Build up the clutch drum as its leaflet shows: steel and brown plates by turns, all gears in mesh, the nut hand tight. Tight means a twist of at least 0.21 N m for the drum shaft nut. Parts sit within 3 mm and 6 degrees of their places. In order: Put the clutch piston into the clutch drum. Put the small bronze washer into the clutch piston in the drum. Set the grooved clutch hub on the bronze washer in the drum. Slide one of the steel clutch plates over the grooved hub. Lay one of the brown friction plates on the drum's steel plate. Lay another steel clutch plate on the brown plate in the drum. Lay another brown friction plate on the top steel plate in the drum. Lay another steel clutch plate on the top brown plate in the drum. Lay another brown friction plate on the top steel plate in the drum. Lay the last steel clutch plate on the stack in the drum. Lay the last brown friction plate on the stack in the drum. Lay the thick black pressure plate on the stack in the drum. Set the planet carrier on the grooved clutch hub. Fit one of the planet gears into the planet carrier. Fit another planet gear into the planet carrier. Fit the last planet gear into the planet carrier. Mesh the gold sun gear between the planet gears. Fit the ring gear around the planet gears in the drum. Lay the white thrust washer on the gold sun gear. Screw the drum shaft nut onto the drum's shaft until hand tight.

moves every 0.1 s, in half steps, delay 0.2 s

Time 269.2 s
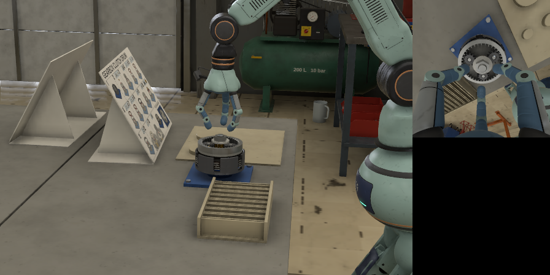C516 R513615690499600500596501527050t500467646i529516647m472517646e584506692

R498450501
R498466501
R500486500
R500496500
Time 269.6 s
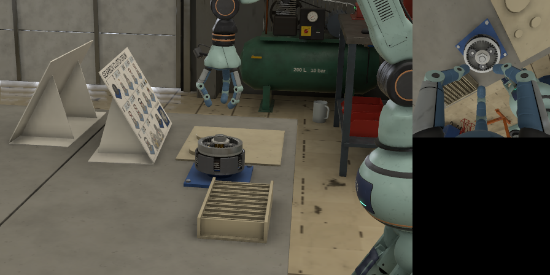C516 R513602691499600500596501527050t500467646i529516647m472517646e591502692

hold
hold
hold
hold
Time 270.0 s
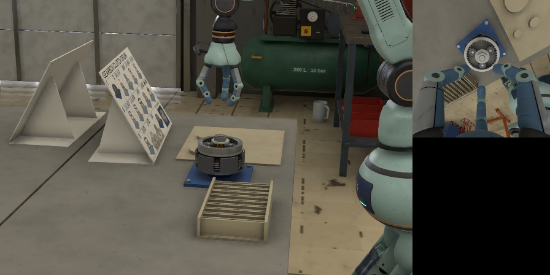C516 R513601691499600500596501527050t500467646i529516647m472517646e592502692

hold
hold
hold
hold
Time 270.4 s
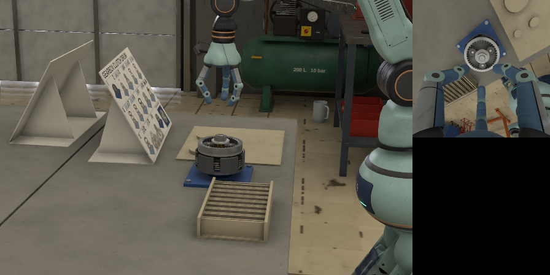C516 R513601691499600500596501527050t500467646i529516647m472517646e592502692

done
